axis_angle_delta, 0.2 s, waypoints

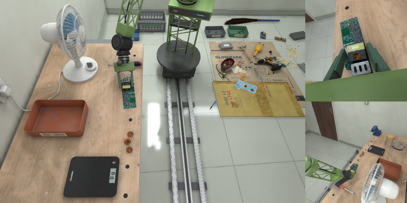R 1063 -157 23, 69 29 -67, 39 -92 0, 58. Base. Camera 1686 168 898, -54 -15 -83, -28 96 1

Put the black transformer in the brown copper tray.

position: 0.1 0.1 -0.4
base: 0.0 0.0 0.0
